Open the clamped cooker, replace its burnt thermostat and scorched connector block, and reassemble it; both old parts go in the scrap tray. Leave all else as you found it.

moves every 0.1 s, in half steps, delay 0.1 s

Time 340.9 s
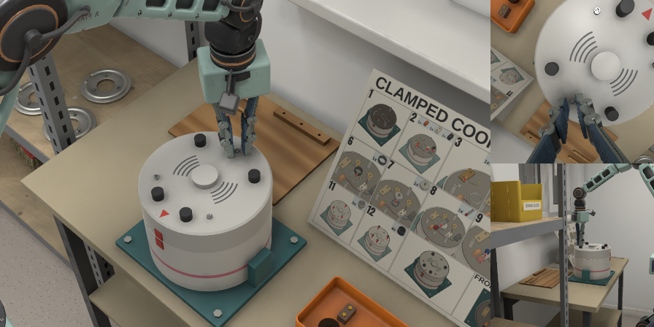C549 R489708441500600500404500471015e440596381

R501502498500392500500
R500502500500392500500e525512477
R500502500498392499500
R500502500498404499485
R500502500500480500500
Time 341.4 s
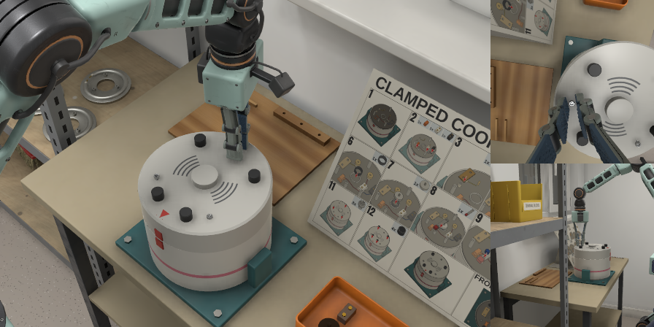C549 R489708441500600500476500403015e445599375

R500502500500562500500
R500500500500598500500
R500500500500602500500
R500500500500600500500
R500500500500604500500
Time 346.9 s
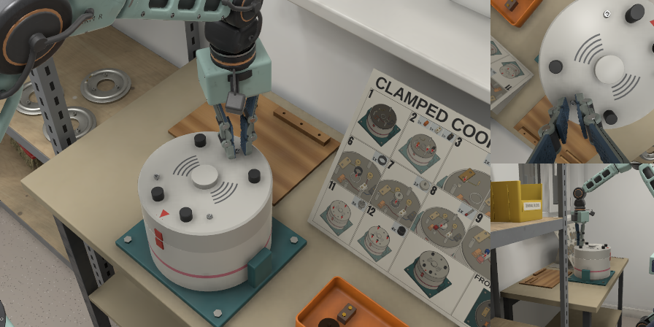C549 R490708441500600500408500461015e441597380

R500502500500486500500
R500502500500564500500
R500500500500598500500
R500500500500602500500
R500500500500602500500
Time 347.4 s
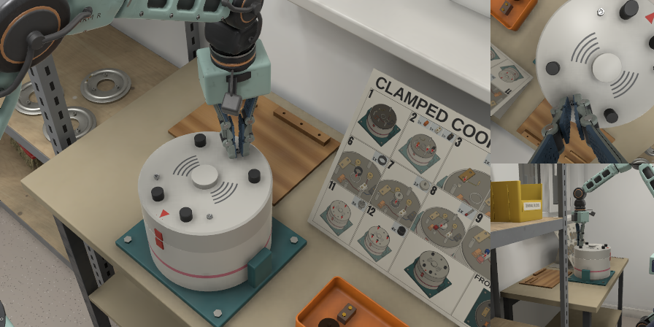C549 R489709441500600500401500486008e440596381

R500500500500602500500
R502500501500604500500
R502500501500604500500
R502500501501604498500
R502500501501604498500
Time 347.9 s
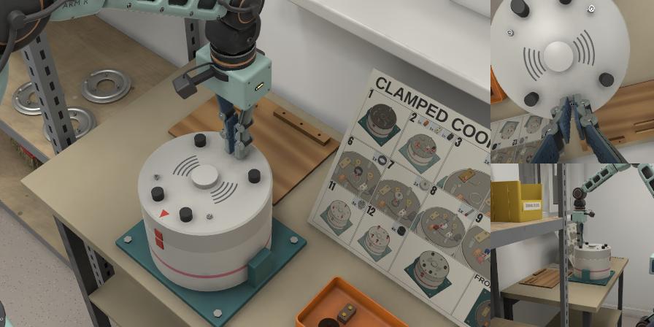C549 R489709441500600500433500574008e436596386

R502500501500604500500
R502500501500604500500
R503500499500606500500
R503500499500602500500
R503500499498602499500
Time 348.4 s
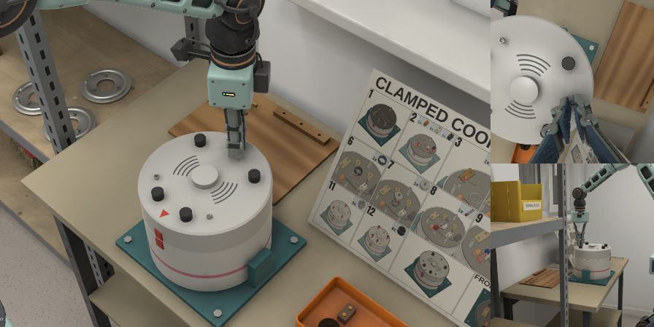C549 R489708441500600500524500597008e432595390

R503500499498604499500
R501500498501602498500
R501502498501602498500
R501502498500602500500e492502512
R501502498500604500500
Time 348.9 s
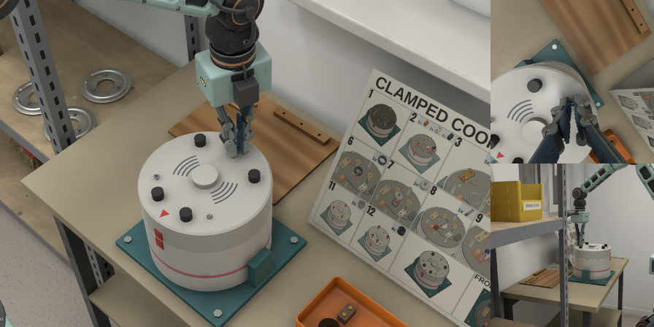C549 R489708441500600500594500534008e428595395

R501502498500604500500
R501502498498604499500
R501502498497604501500
R500502500500598500500
R500502500501558498500
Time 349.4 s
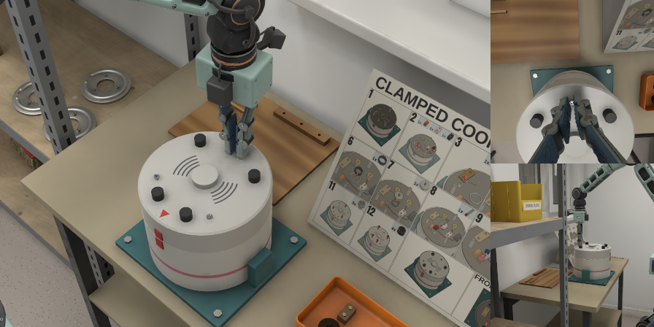C549 R489708441499600500580501440008e425596400

R502502501500520500500
hold
R500502500500500500500
hold
R500502500500500500510
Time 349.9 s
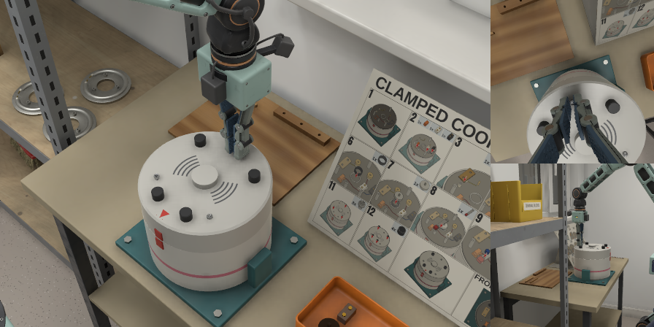C549 R489708441500600500569500427008e424596401

R502502501500500500507
hold
R500504500
hold
hold
R500500500
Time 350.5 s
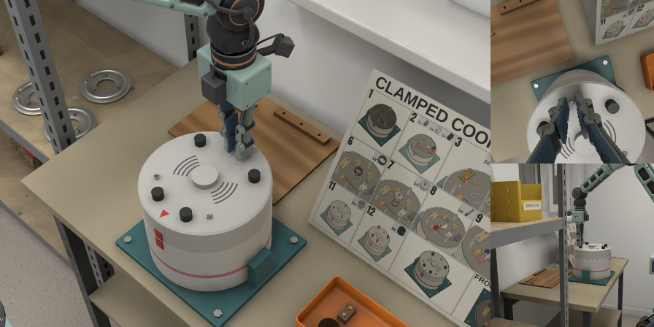C549 R490708441500600500568500427014e424596401

R500494500500494500500
R500492500500466500500
R499490502500434500500
R497490501500412500500
R496488499500398500500
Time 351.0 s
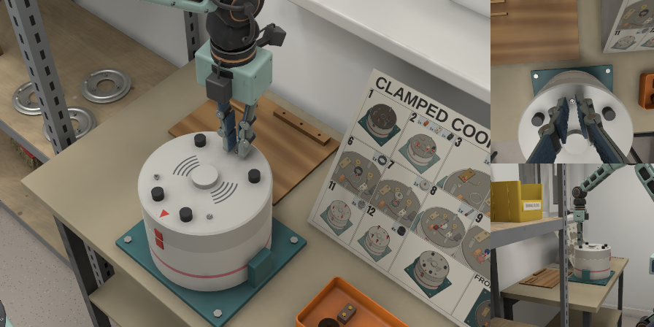C549 R489707441500600500589500454015e424596399

R493486495500392500500
R487486495500392500500
R481488493500394500500
R478490490500392500500
R476490489500392500500
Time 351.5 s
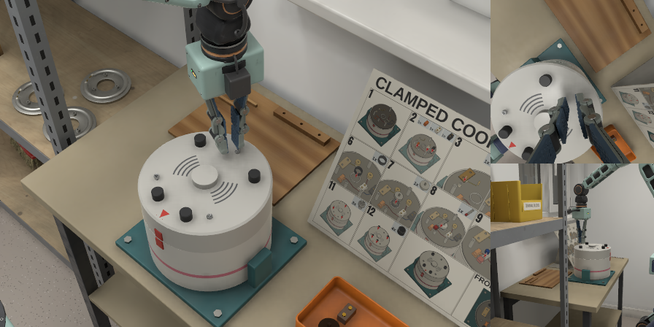C549 R486703440500600500586500552015e425593392

R474492489500394500500
R472494490498392499500
R472494490497392501500
R470496487499390502500
R472498488499392502500
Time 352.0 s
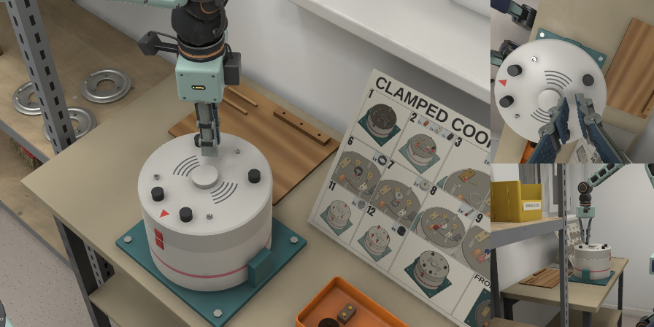C549 R479701437500600500501500600015e422589385

R472498488500394500500
R470498489500392500500
R470498487500392500500
R472500488498392499500
R472500488497392501500
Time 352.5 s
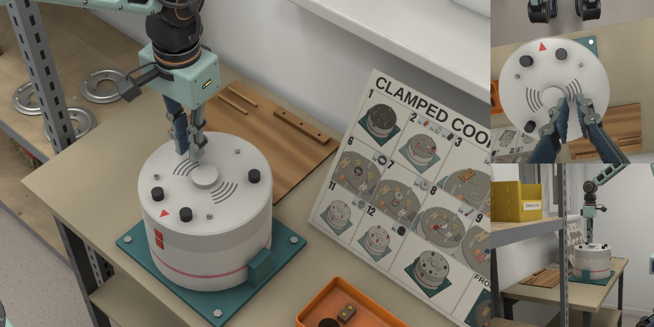C549 R471701433501600501415500552015e418587379

R472500488499394502500
R472502488500392500500
R474502491500394500500
R477502492500392500500
R482504491500394500500
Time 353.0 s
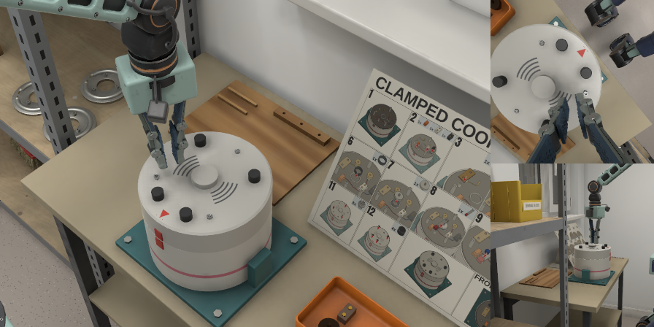C549 R463701430500600501411501454015e414585374

R484504492498394499500
R485504495498392499500
R485506495499392502500
R489508496499392502500
R494508498500394500500
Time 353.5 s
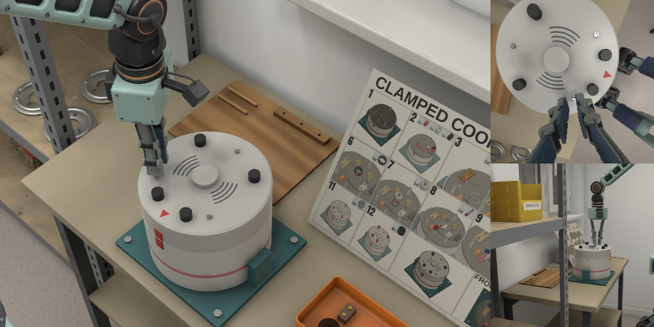C549 R459703428500600500493500400015e411584372

R498506499500402500500
R498504499500440500500
R500502500500480500500
hold
hold
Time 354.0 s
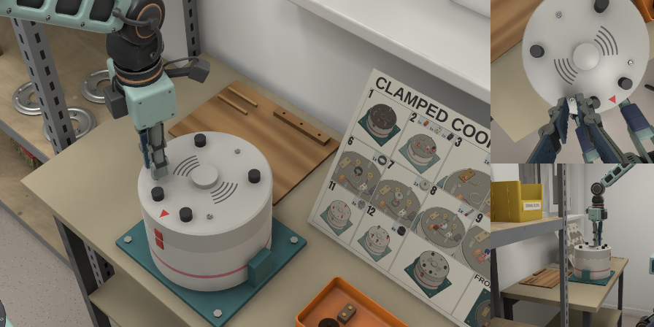C549 R458704428500600500548500412015e412584372

hold
R498512499
R498524499
R498524499
R500518500
hold
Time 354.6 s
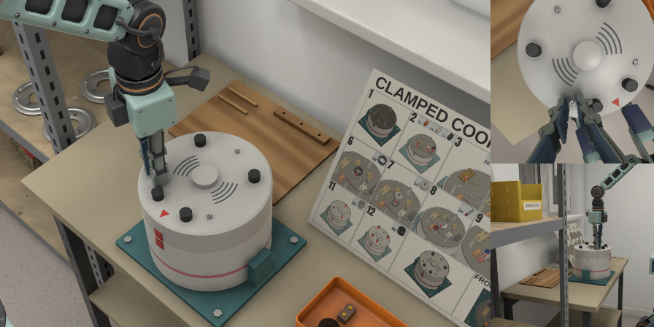C549 R458708428499600500548500412015e414585373

hold
hold
R500500500500506500493
R500498500500544500493
R500500500500584500485
R500500500500602500500
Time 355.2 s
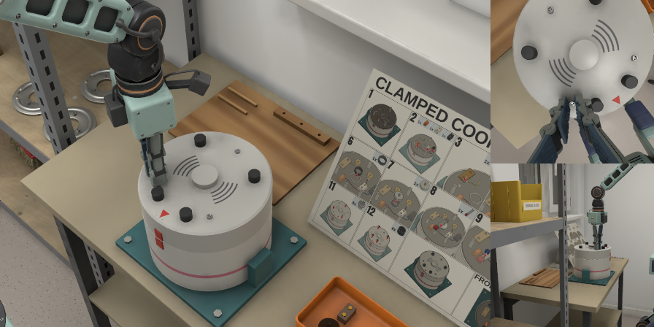C549 R458708428500600500535500406009e414585373

R500500500500606500500
R500500500500604500500
R500500500500604500500
R500500500500606500500
R500500500500606500500
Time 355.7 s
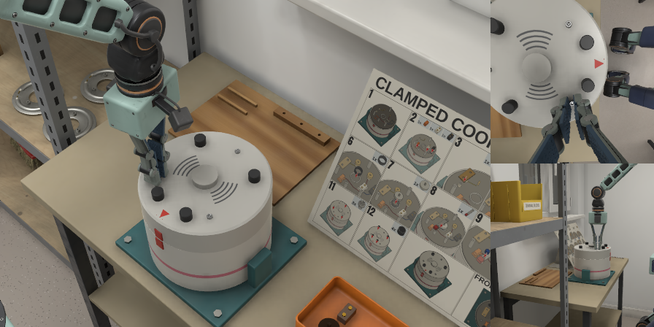C549 R458708428500600500441500419008e413585374

R500500500500604500500
R501500498500608500500
R501500498500606500500
R501500498500606500500
R500500500500606500500
